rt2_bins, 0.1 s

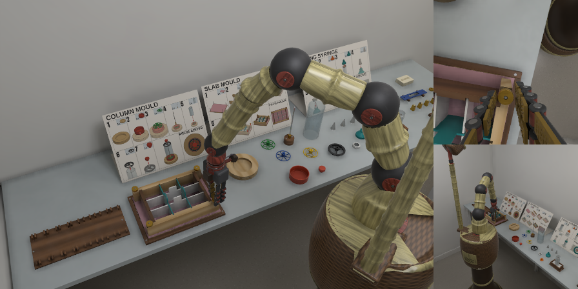R 563 147 99, 0 0 -100, -98 21 0, 30. Base. Camera -61 899 1317, 46 -56 -69, -77 -64 0

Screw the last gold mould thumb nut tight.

0 128 128 128 128 128 128 232 128 128 128
